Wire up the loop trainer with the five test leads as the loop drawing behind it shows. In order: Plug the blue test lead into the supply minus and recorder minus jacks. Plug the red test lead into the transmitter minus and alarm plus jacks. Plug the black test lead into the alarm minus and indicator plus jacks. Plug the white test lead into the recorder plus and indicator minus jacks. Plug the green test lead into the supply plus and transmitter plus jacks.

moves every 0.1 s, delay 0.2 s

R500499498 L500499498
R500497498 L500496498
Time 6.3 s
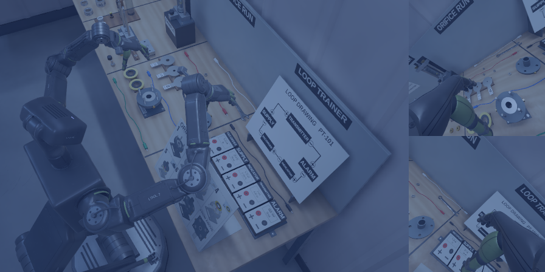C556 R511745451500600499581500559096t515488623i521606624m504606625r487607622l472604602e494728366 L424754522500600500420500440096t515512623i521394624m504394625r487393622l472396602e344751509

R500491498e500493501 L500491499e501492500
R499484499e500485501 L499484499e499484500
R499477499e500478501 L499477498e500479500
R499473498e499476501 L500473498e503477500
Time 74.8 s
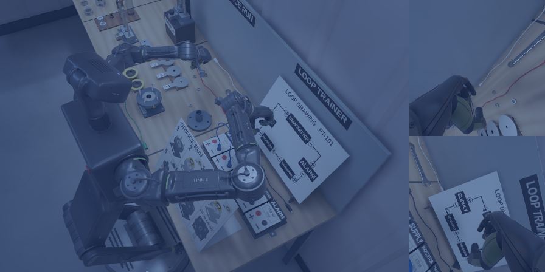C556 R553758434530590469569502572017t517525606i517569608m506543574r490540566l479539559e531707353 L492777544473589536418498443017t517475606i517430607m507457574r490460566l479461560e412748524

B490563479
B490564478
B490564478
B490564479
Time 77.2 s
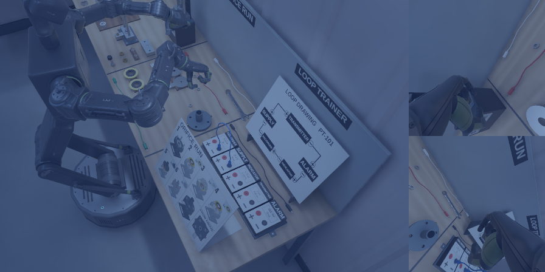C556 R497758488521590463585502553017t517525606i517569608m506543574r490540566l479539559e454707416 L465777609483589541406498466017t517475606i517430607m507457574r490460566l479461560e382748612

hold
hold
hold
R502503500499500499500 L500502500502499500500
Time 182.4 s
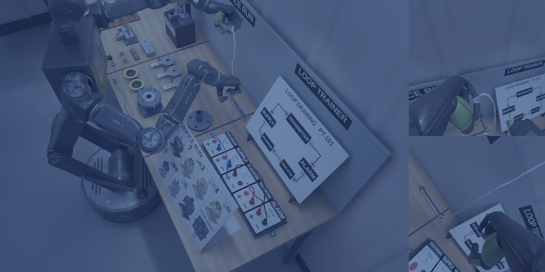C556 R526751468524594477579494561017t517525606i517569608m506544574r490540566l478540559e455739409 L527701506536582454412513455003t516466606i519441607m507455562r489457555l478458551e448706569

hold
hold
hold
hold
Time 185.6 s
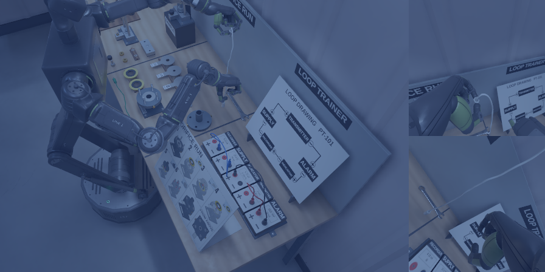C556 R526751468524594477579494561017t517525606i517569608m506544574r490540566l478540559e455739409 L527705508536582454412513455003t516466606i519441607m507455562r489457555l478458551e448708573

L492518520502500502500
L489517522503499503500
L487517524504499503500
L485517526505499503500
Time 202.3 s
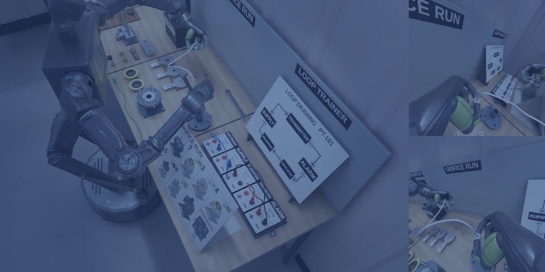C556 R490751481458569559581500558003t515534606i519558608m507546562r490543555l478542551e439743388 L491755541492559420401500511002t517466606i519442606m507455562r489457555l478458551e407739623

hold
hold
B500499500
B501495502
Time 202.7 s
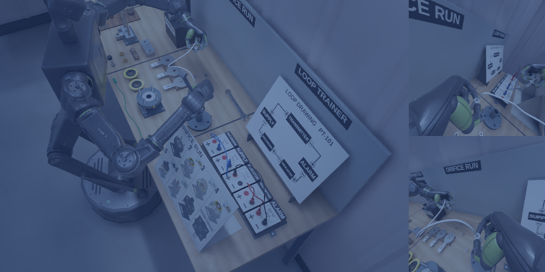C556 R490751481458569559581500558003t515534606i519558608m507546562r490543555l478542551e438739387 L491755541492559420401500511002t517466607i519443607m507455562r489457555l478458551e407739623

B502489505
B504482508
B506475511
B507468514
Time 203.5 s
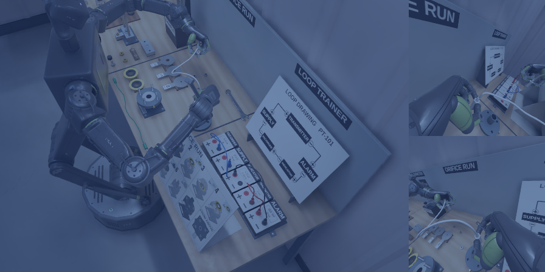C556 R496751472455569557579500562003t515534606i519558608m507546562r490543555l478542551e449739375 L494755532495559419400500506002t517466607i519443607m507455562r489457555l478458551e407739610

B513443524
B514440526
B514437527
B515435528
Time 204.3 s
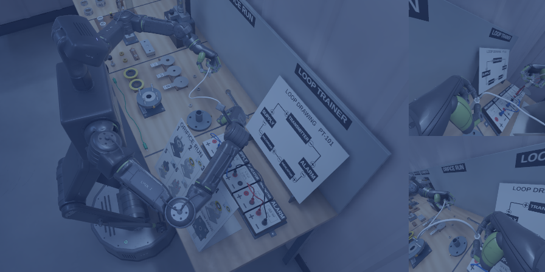C556 R519751443447569549568500573003t516534607i518558608m507545563r490543555l478542551e487739341 L507755503508559420400500491002t517466607i519443607m507455562r489457555l478458551e409739567

B514439526
Lt500492496 B513442525
B512446523
L498499501 B511449522
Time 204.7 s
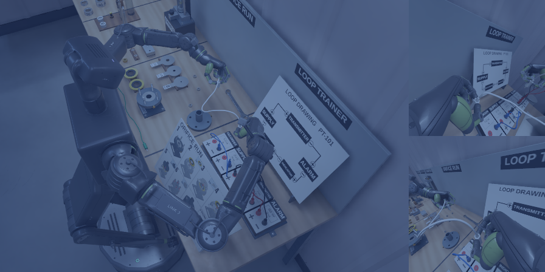C556 R533751430443569545562500579003t516534607i518558608m507545563r490543555l478542551e509739325 L517755488514559421402500483002t517466607i519443607m507455562r489457555l478458551e414739543

B510455520
B509460517
B508466515
B506473512
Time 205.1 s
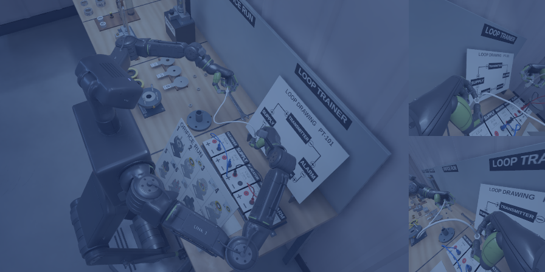C556 R545751419440569541557500582003t516534607i518558608m507545563r490543555l478542551e528739313 L525755476519559422403500476002t516466606i519443607m507455562r489457555l478458551e418739525

B505479509
B503486506
B501493503
hold
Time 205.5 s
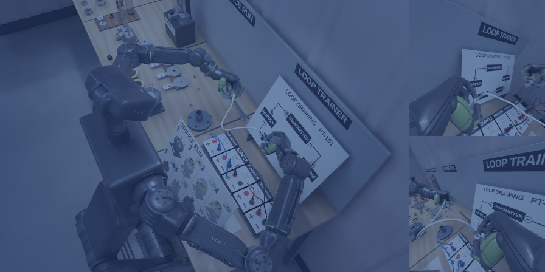C556 R552751414439569539553500585003t516534607i518558608m507545563r490543555l478542551e540739307 L530755470522559423404500472002t516466606i519443607m507455562r489457555l478458551e421739514

hold
hold
hold
hold
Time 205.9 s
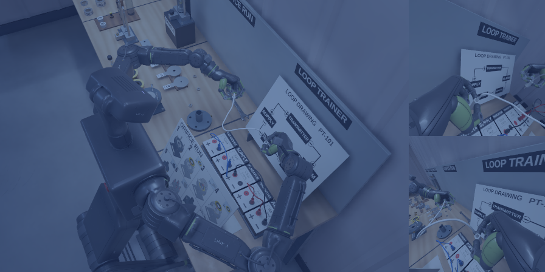C556 R553751413439569538553500585003t516534607i518558608m507545563r490543555l478542551e541739306 L530755469523559423404500472002t516466606i519443607m507455562r489457555l478458551e422739513

hold
hold
hold
R499500500 L498500500
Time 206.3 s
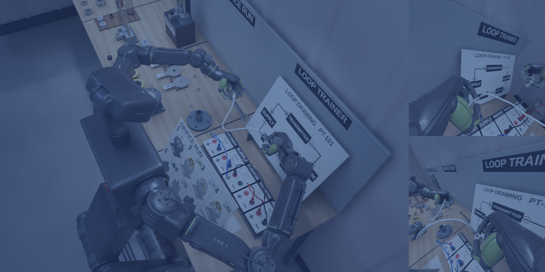C556 R553751413439569538553500585003t516534607i518558608m507545563r490543555l478542551e541739306 L531755469523559423404500472002t516466606i519443607m507455562r489457555l478458551e422739513

R499504500t502511495i503489493 L498504499t501490495i502510493
R499511500t502512494i503488492 L497510498499500500500t501489495i502511493
R499523499500499501500t502512494 L494521496t501488495i502512493
R499535499499499502500 L492532495498501499500
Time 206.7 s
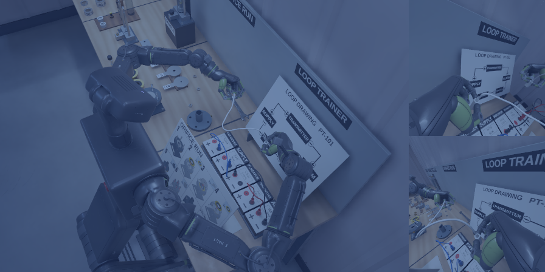C556 R553752413439569538553500585002t516534606i520558608m507545563r490543555l478542551e541739306 L530756469523559423404500472002t516466606i519443607m507455562r489457555l478458551e422739513

R498544500499499502500 L490541494497501499500
R498549500 L489545494497501499500
R498551500500499502500 L488545492498501499500t504489495i495509494
R497549499t504512494i498487491e495518504 L487543490498501499500
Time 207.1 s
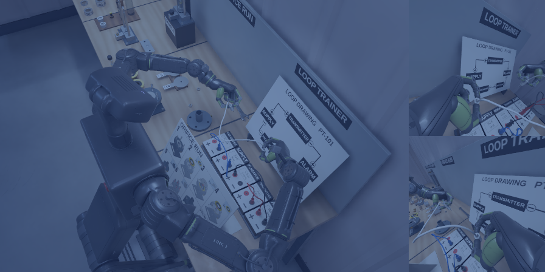C556 R553766413437568537552502586000t515535606i524557607m507545563r490543555l478542551e539745306 L527769467522557421404500473000t514465606i525445607m507455562r489457555l478458551e418745512

R494546497499499501500t504515493i498485490 L485539488498500500500
R490541496499499501500t505517491i500483488 L483533487498500500500t504489494i503512492
R486533494t503514493i502486491m500501499 L483525486e491508496
R482524492t502511494i502488492 L484518486e492505497
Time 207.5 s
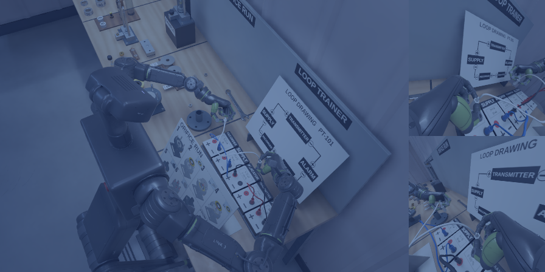C556 R551788413434566535550504586002t516535606i519557608m507545563r490543555l478542551e537753307 L522788463522554419403500474001t515465606i518442608m507455562r489457555l478458551e414754509

R479516490 L487512488e493504498
R477510489t502511495 L489509490e495503498
R478506490 L491506492499501500500e496501499
R481504491 L492504493
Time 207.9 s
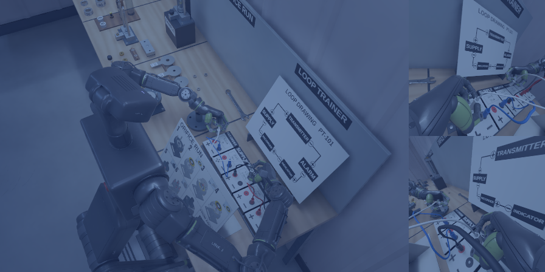C556 R544799410434566535550504587002t517535606i523557607m507546562r490543555l478542551e533757303 L516797458522553418403500474002t517465606i519443607m507455562r489457555l478458551e410757507

R486503493 L494503495500500500500
R491501496 L496501497
R495500498 L498500498
hold
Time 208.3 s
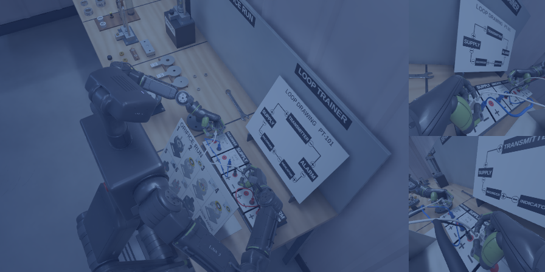C556 R536802406434566535550504586001t517535606i524557607m507546562r490543555l478542551e530756298 L513800455521552418403500475002t517465606i519443607m507455562r489457555l478458551e408757507

hold
hold
R499500500499501501500 L499500499500501499500
R499502499498501502500 L500502499499501497500
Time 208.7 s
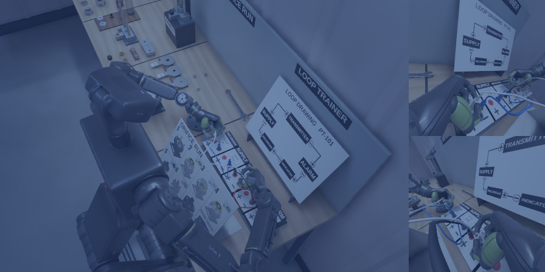C556 R535802406434566535550504586001t517535606i524557607m507546562r490543555l478542551e529756297 L512800454521553418403500475002t517465606i519443607m507455562r489457555l478458551e408757507

R498504499498502503500t504511495i498488492m500499501 L500505498499502496500
R498505499498503504500 L500506497499503496500
R498506498498503504500 L500505498499502496500
R498505498498502503500i503489493 L500505498
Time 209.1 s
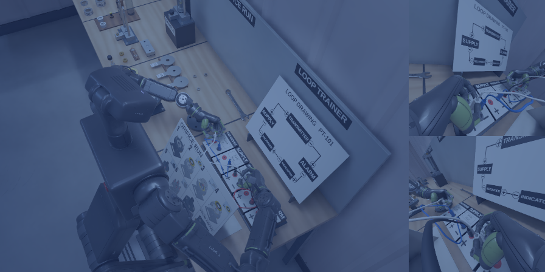C556 R535803405432564535552508585002t518535606i519557607m507545562r490543555l478542551e529756298 L513802454521551417403504477002t517465606i519443607m507455562r489457555l478458551e407761505

R499504499 L499505499500500499500
R499504500 L499503500
R499503500i495488492 L499502502
R499502500 L498502503t501486493i503514490
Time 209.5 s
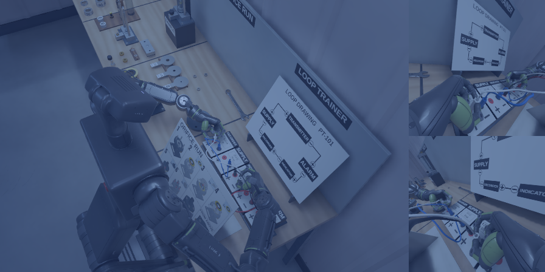C556 R534806405430563535554512584000t518535606i527555607m507545563r490543555l478542551e529757298 L513804453522549416403506479002t517465606i519443607m507455562r489457555l478458551e407765502

Rt503514493i496486490 L498501504t501484492i504516489
R499503498t503517491i499483488 L498501505t501481490i504518487
Rt502520488i501482487 L498501504t501479488i504520485
Rt501523486i504481486 L498501503t501477485i505522483
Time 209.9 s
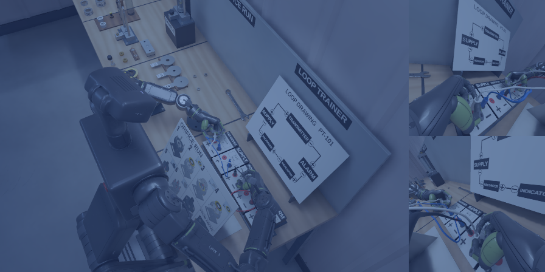C556 R534806405431563536554512584002t520534607i520557607m507545563r490543555l478542551e529758298 L513804455522549416403507479002t518465606i518443607m507455562r489457555l478458551e407766502

Rt500519489i503484489m500501499 Lt501481489i504519486
R499499500500501500500t500515492i502488492r500501499l500500499 Lt500485492i503516489m500499499r500499499l500500499
R499499500t499513493i502489494 Lt500487493i503514490
Rl500499500 Lt500488494i503513491
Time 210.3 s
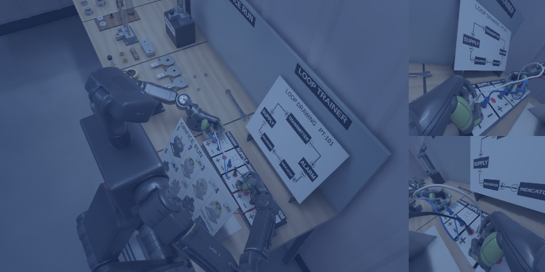C556 R534807405431563535554512583003t521534607i519557607m507545562r490543555l478542551e529758298 L512804456522549416403506479001t517465606i519443607m507455562r489457555l478458551e406766502

Ri501489493r500500501 Lt500485492i503515489m500500501l501500501
Lt500489494i503512492
Lr500501501
hold
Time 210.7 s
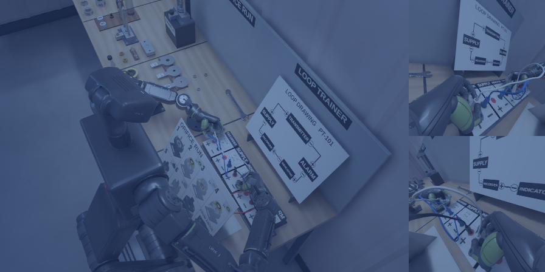C556 R534807405431563536554512583003t520534607i518557607m507546562r490544555l478542550e529758298 L512804456522549416403506479002t517465606i519443607m507454562r490456555l478458550e406766502

hold
hold
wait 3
R499497500t498513493m500499501
R500494499
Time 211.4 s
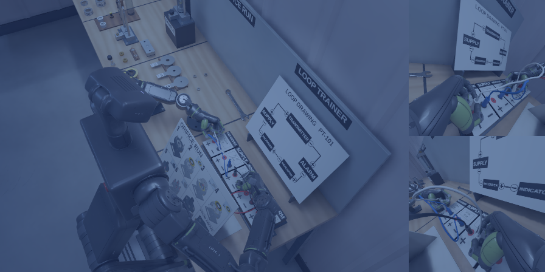C556 R534807405431563536554512583003t520534607i519557607m507546562r490544556l478542550e529758298 L512804456522549416403506479002t517466606i519443607m507454562r490457556l478458551e406766502

R506494497
R511497496
R508500497
R503502499
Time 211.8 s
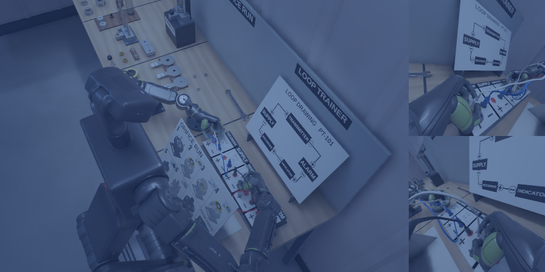C556 R536805404431563536554512583003t518534607i519558608m507545563r490544556l478542550e529757298 L512804456522549416403506479002t517466606i519443607m507454562r490457556l478458551e406766502

R499502499
R499502499
hold
R498502500t501515492i503485491
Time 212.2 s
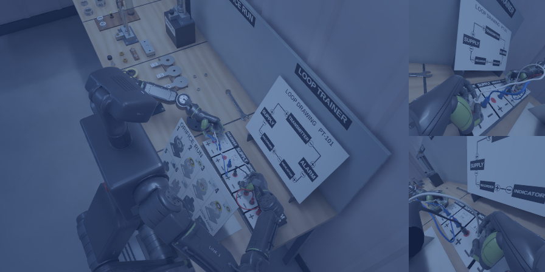C556 R538806404431563536554512583003t518534607i519558608m507545563r490544556l478542550e529757298 L512804456522549416403506479002t517466606i519443607m507454562r490457556l478458551e406766502

Rt501518490i504483489 Lt499489494
Rt501520488i504481487
Rt502522486i505480485
Rt502525484i505478483
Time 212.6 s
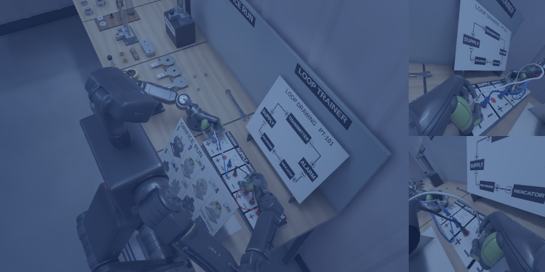C556 R538806404431563536554512583003t518534607i518558608m507545563r490544556l478542550e529758298 L512804456522549416403506479002t517466606i519443607m507454562r490457556l478458551e406766502

Rt502526483i505477482
hold
Ri505477482
R498501500
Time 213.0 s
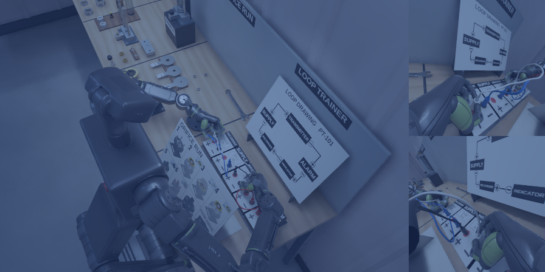C556 R538806404431563536554512583002t518534607i519558608m507545563r490544556l478542550e529758298 L512804456522549416403506479002t517466606i519443607m507454562r490457556l478458551e406766502

hold
hold
Lt500486493i503514490m500501500
R498500500 Lt500484492i503515489
R498497500 Lt499489495i502512493
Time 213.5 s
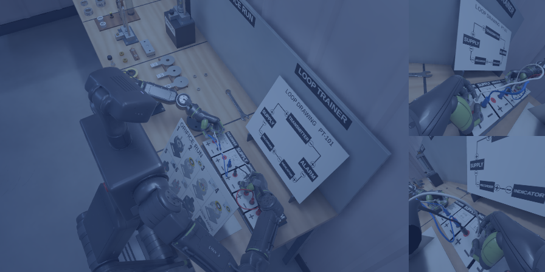C556 R538806404431563536554512583002t518534607i519558608m507545563r490544556l478542550e529758298 L512804456522549416403506479002t517466606i519443607m507454562r490457556l478458551e406766502

R497495501 Lt499488494i502513492
R495495505t502523485i505479484m500501499 L499499501t500485492i501514491
R494498507t501518488i503482487m500501498r499500499l500501499 Lt500481490i499514490
R496501504t500514492i503486491r499501498 Lt502479488i502517487
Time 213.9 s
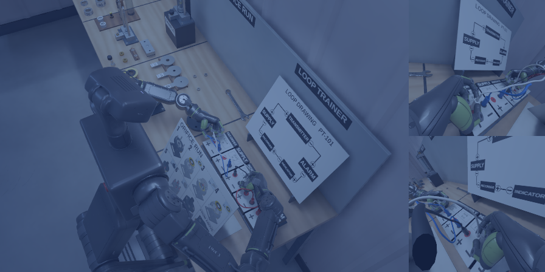C556 R537805404431563536554512583002t517534607i519558608m507545563r490544556l478542550e529757298 L512804456521549416402506479002t517466606i522444607m507455562r490457556l478458551e406765502

R499502501t500512493i502487492r500500499l501501500 Lt503477486i504520484
R500502500i502487492m500500501l501500501 Lt503475483i505522481
R499502500
Rt503511494i498489493r500500501
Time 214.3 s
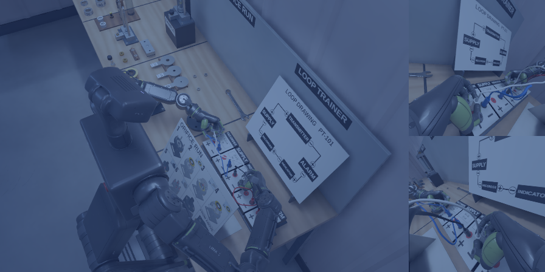C556 R536806406431563536554512583002t515535606i522557608m507546561r490544555l478543550e529758299 L512804456522549416403506479002t516466607i519443607m507455562r490457556l478458551e406765502

Rt504514493i499487491 Li505522482
Rt505516491i499485489
Rt505513493i497487491
Rt505516491i502483488
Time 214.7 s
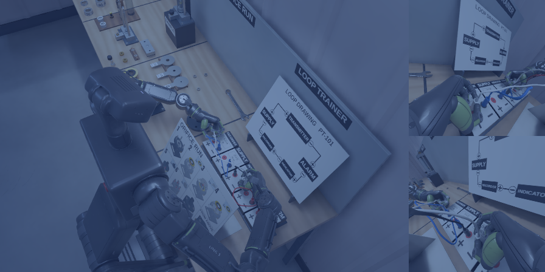C556 R536806406431563536554512583002t514535606i522557608m507546562r490544556l478542551e529758299 L512804456522549416403506479002t516466607i519443607m507455562r490457556l478458551e406766502

Rt504519489i504481486
Rt503521488i504480485
Rt504523486i505478483
Rt504525483i505477481
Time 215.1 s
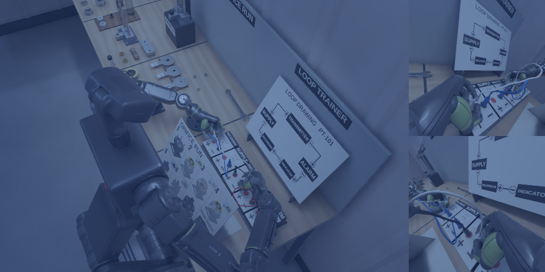C556 R536806406431563536554512583003t516534606i519558608m507546562r490544556l478542551e529758299 L512804456522549416403506479002t516466607i519443607m507455562r490457556l478458551e406766502

hold
hold
hold
hold
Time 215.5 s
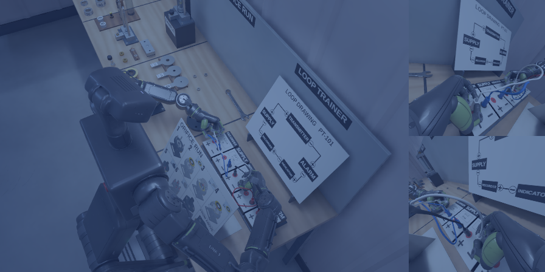C556 R536806406431563536554512583003t515535606i519558608m507546562r490544556l478542551e529758299 L512804456522549416403506479002t516466607i519443607m507455562r490457556l478458551e406766502

hold
hold
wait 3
R499497500
R498495500
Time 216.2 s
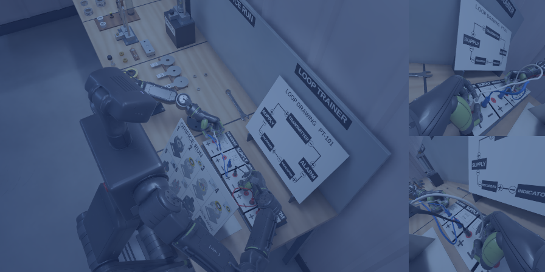C556 R536806406431563536554512583003t515535606i519558608m507546562r490544556l478542551e529758299 L512804456522549416403506479002t516466607i519443607m507455562r490457556l478458551e406766502

R493495501t505523485i505478482
R488497502t504519489i504481486m500500499r500500499e501496498
R490500502t504515492i503484489r500500498l500500499
R496501500t503512494i502487491r500500499
